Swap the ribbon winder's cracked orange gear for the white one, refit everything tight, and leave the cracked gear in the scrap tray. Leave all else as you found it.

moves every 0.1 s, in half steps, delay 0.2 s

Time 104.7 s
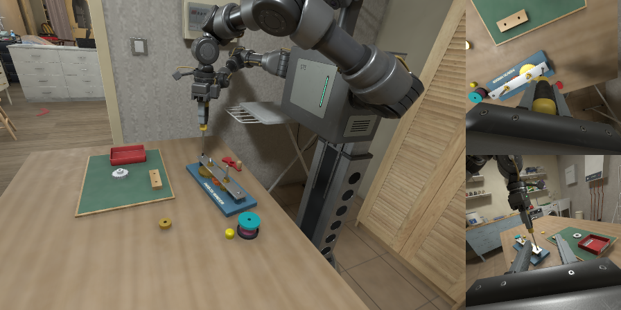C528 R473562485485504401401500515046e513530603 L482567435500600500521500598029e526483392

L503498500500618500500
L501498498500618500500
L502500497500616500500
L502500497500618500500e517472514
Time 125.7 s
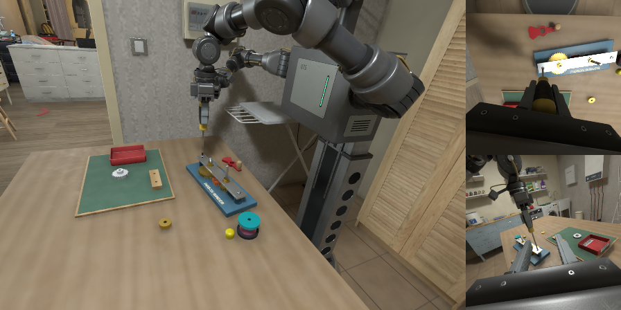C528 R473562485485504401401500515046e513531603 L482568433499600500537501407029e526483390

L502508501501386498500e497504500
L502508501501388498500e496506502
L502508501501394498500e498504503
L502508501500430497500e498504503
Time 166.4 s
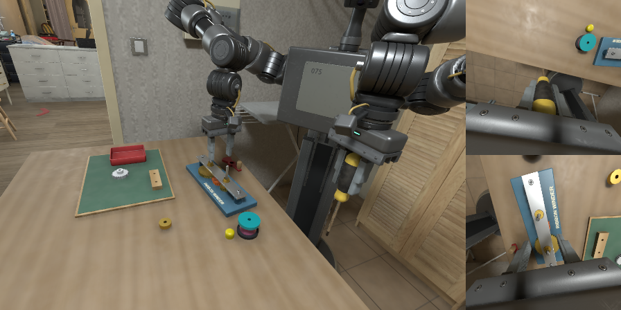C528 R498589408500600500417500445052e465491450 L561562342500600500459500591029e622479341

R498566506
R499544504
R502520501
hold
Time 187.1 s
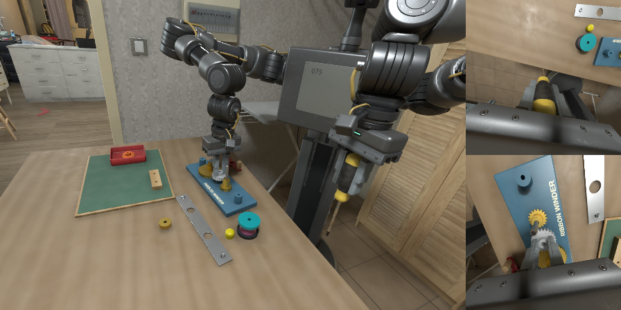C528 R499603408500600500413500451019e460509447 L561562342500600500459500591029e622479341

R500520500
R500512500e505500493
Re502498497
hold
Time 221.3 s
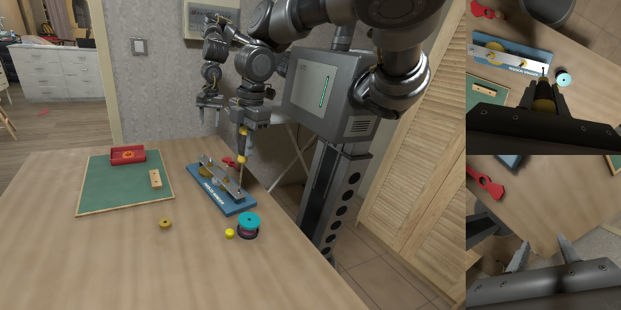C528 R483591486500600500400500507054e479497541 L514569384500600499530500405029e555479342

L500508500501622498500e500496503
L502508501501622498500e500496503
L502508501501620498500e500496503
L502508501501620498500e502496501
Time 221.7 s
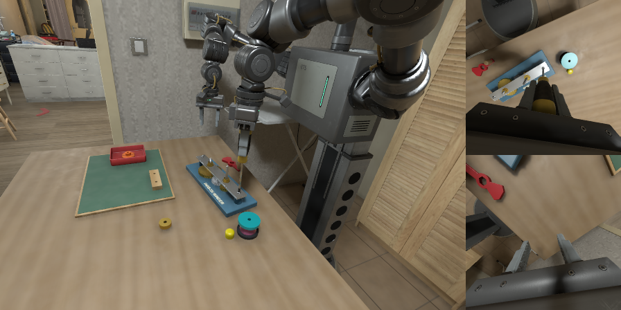C528 R483591486500600500400500507054e479497541 L514569384500600499462499408029e555477343

L500508500501620498500e500498500
L500508500501622498500e500496503
L500508500501622498500e500496503
L502508501501622498500e500496503
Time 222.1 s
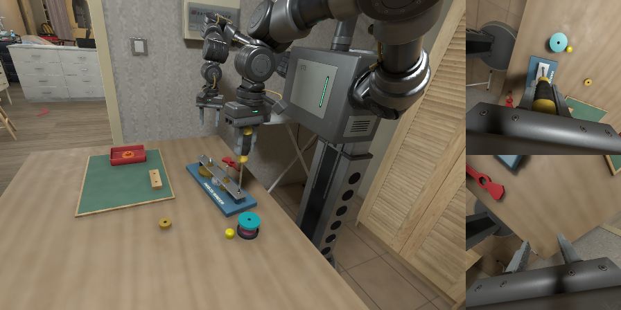C528 R483591486500600500400500507054e479497541 L514569385500600499407499462029e555476344

L502508501501620498500e500496503
L502508501501622498500e500496503
L503508500501622498500e500496503
L503508500501616498500e499496502
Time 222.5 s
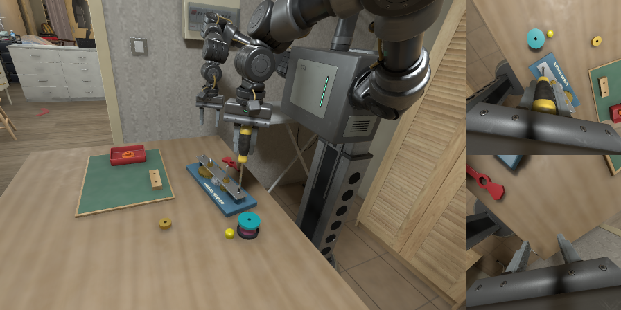C528 R483591486500600500400500507054e479497541 L514569385500600499408500540029e556474345

L500508500501576498500e499498502
L500508500501534498500
hold
hold
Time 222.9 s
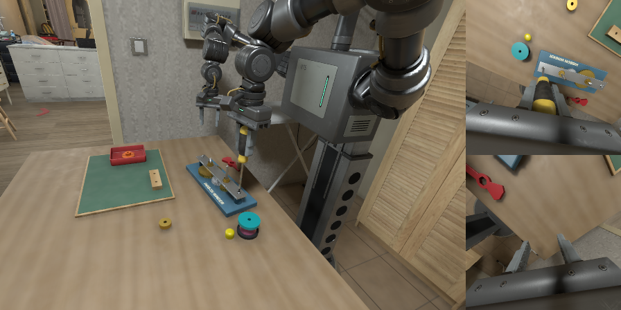C528 R483591486500600500400500507054e479497541 L514569385500600500441500581029e556473346

L503498500
L501490498501494498500
L500488500501458498500
L500490500500416500500
L502496501500390500500
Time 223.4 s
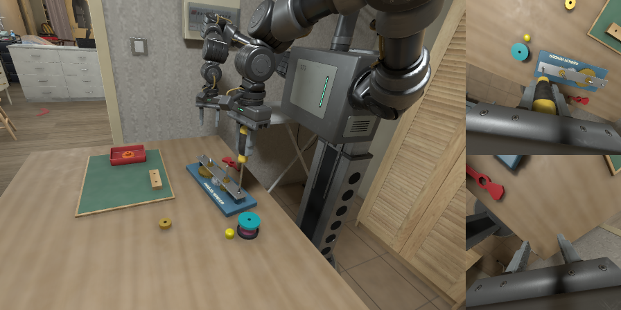C528 R483591485500600500400500507054e479497541 L514568384500600500439500579029e557473346

L500500500500382500500e498506496
L500500500500382500500
L500500500500382500500
L500498500500382500500
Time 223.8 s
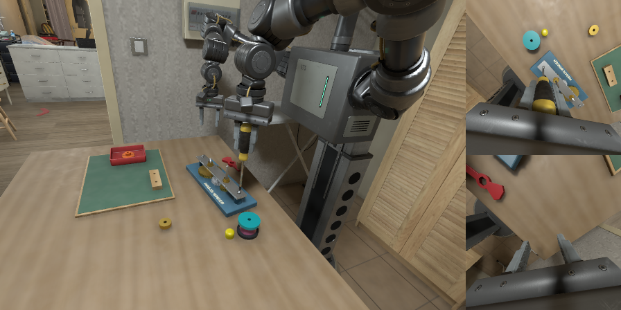C528 R483591485500600500400500507054e479497541 L514567384500600500402500519029e556474345

L501500498500380500500e498506496
L500500500500380500500
L500500500500382500500
L502500501500380500500e498506499
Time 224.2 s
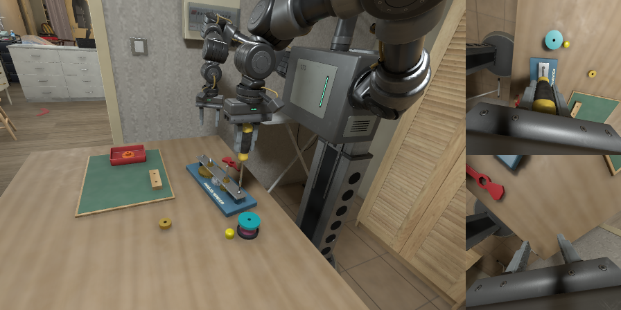C528 R483591485500600500400500507054e479497541 L514567384500600500418500443029e556476343

L501500498498382499500
L502498501498382499500
L500498500500382500500
L500500500500382500500e499506494
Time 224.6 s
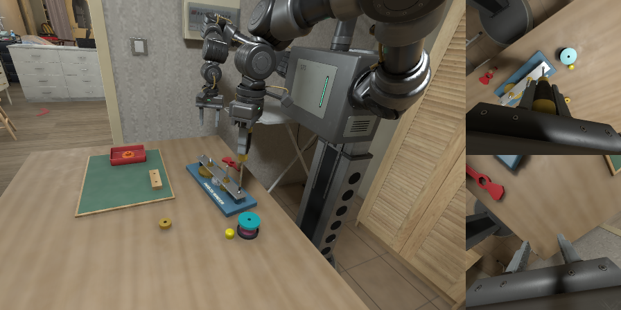C528 R483591485500600500400500507054e479497541 L514567384500600500484500401029e555477343

L501500498500382500500
L502500501500382500500
L502500501500382500500e498506496
L502500501500380500500
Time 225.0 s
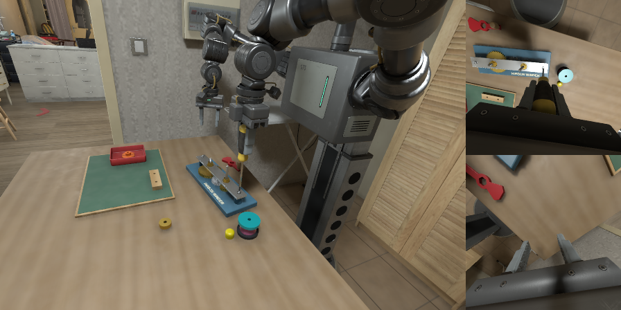C528 R483591485500600500400500507054e479497541 L514567384500600500559500419029e555479342

L500498500500382500500
L502500501500380500500
L500500500501382498500e498506499
L500500500501382498500
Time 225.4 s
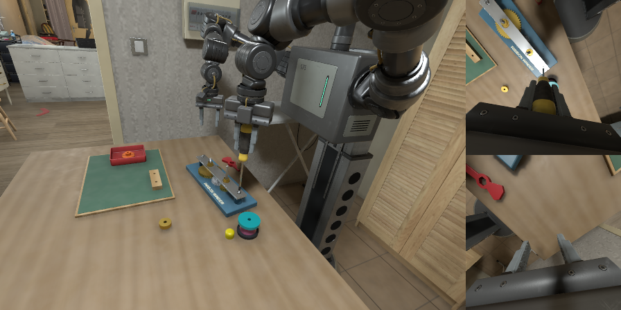C528 R483591485500600500400500507054e479497541 L514567384500600500599500485029e555481341

L499500502500390500500e503486510
L502508501498426499500
L502516501500474500500
L502516501500536500500e496502502
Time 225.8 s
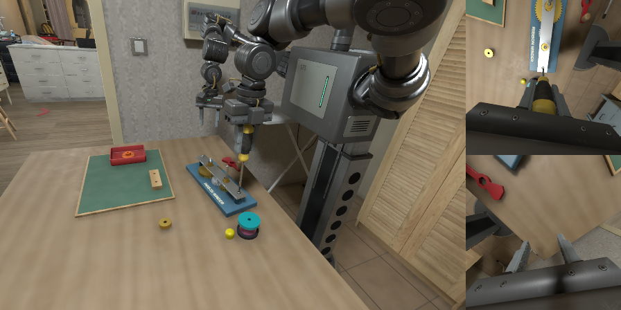C528 R483591485500600500400500507054e479497541 L514568384500600500582500558029e555479342

L500508500501586498500e500496503
L500508500501614498500e500494503
L500508500501620498500e500504497
L500508500501620498500
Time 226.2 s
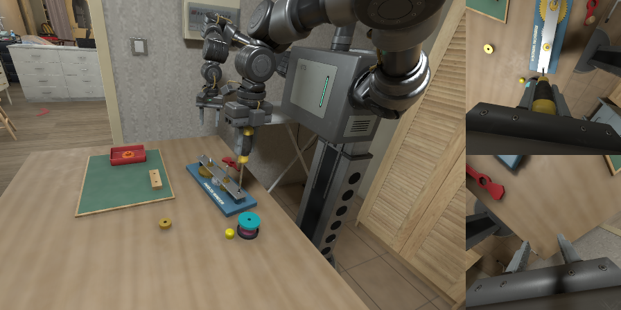C528 R483591486500600500400500507054e479497541 L514569384500600500595500532029e555479342

L501508498503620500500
L501508498503620500500
L501508498503622500500
L500508500500620500500e500494503
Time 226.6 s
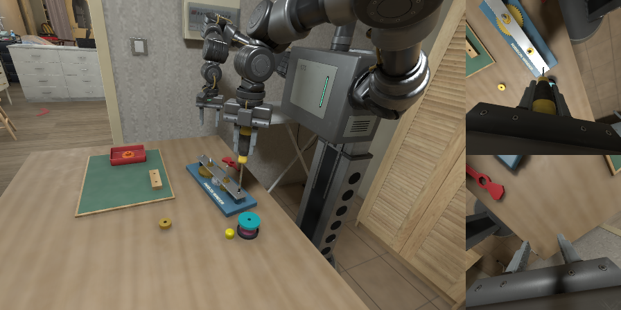C528 R483591486500600500400500507054e479497541 L514569384500600500589500455029e555479342

L500508500501620498500e501492506
L500508500501622498500e499494504
L500508500501622498500e499498502
L502508501503622500500e502498501
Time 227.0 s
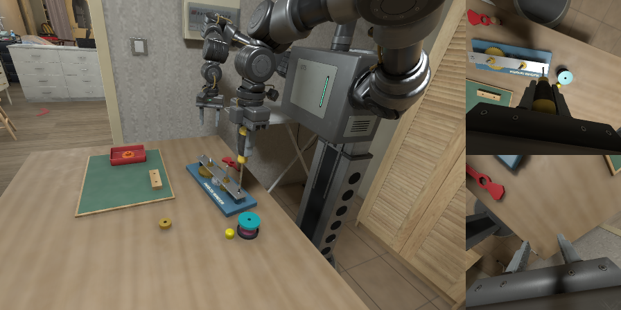C528 R483591486500600500400500507054e479497541 L514569384500600499531499405029e555477343

L502508501503620500500e500496503
L502508501501620498500e500496503
L502508501501622498500e499498502
L502508501501620498500e500498503
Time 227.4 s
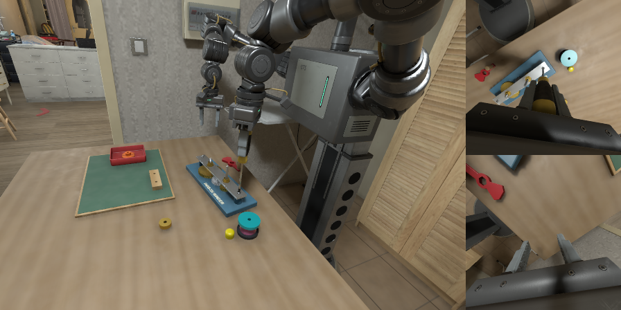C528 R483591485500600500400500507054e479497541 L514569384499600499453499412029e555475344

L500508500501620498500e499496504
L500508500501620498500e499498504
L502508501501620498500e498498503
L502508501501622498500e498496503
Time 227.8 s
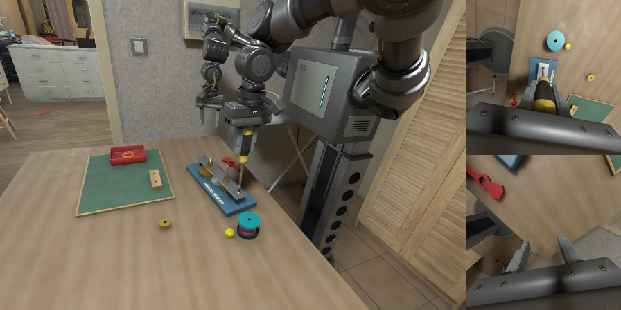C528 R483591486500600500400500507054e479497541 L514569384499600499404499472029e556474345

L502508501501622498500e499496504
L502508501501622498500e499498504
L502508501501614498500e499498504
L501508498501578498500
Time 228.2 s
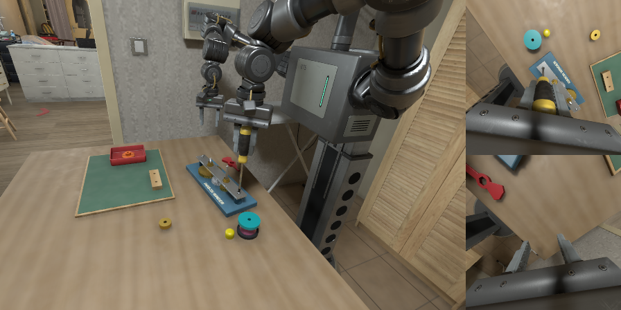C528 R483591486500600500400500507054e479497541 L514569385499600500413500549029e556473347

L501508498
hold
L500508500501502498500
hold
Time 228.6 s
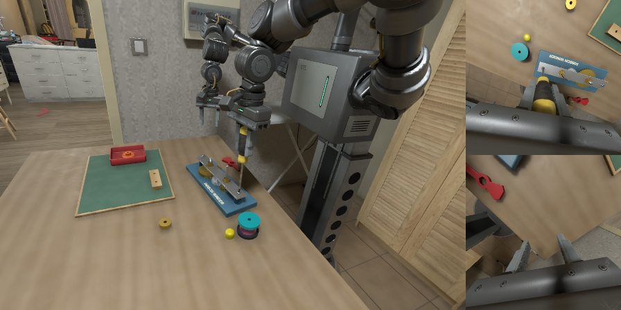C528 R483591486500600500400500507054e479497541 L514569385499600500441500581029e556472347

hold
L503498500
L503490500501494498500
L503488500501458498500
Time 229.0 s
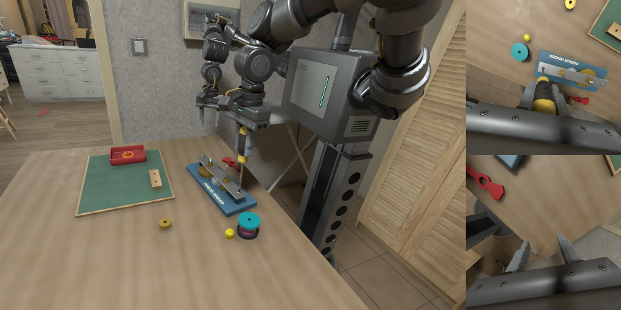C528 R483591486500600500400500507054e479497541 L514569385500600500442500581029e556472347

L500490500500416500500
L500496500499388502500e499504494
L499498502500382500500
L500500500500382500500
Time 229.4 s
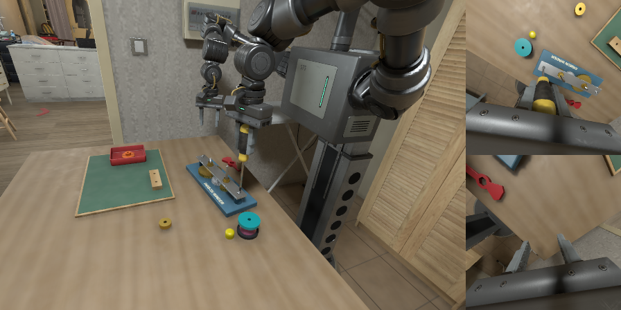C528 R483591485500600500400500507054e479497541 L514567385500600500417500556029e557472346

L500500500500382500500e499508494
L500500500500382500500
L501500498500382500500
L501500498500382500500e498506496
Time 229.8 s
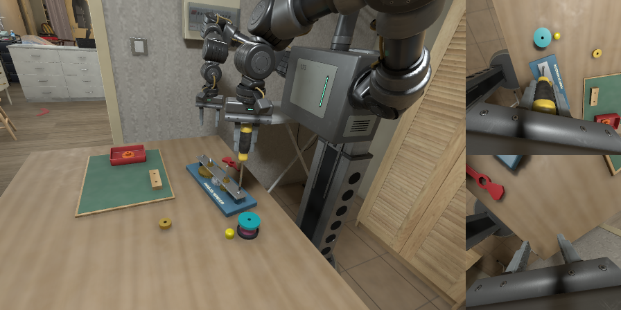C528 R483591485500600500400500507054e479497541 L514567384500600500402500479029e556474345

L500500500500382500500
L500500500500382500500
L502500501500382500500
L503500500500382500500e500506497
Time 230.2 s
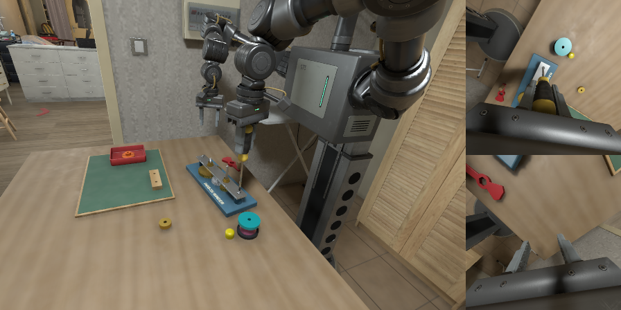C528 R483591485500600500400500507054e479497541 L514567384500600500447500415029e556475344

L502498501500384500500
L500498500498380499500
L500498500500382500500e497506498
L500500500500382500500
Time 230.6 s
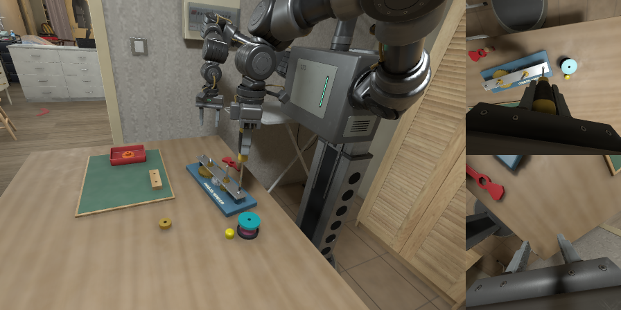C528 R483591485500600500400500507054e479497541 L514567384500600500523500403029e556477343

L502500501500382500500
L502500501501380498500e497508498
L500500500500380500500
L500500500500382500500
